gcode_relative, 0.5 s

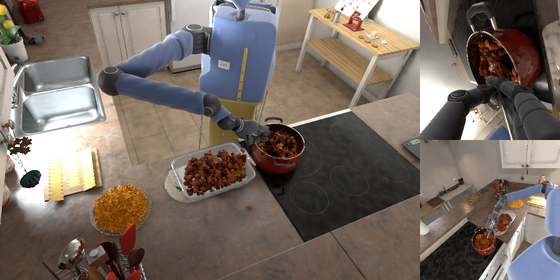R 515 214 160, -46 66 -59, -1 -67 -74, 0, tips 0 4 173, 15 2 177, -15 5 178. Base. Camera 1519 130 1093, -69 -12 -71, -21 98 4

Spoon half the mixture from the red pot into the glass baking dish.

G91 G1 X30.6 Y-39.2 Z0.0 A14.6 B10.1 C-0.4 S0.0
